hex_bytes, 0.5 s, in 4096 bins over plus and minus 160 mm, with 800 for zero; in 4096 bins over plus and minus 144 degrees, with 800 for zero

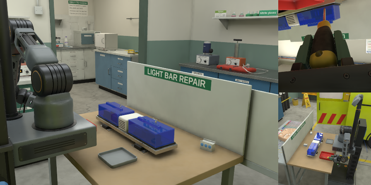R -448 392 1316, 88 41 25, -27 -1 96, 33. Base. Camera 513, 0 23 97, 100 -2 0

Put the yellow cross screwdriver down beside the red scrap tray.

C138588967FE71B7FCD36800800800
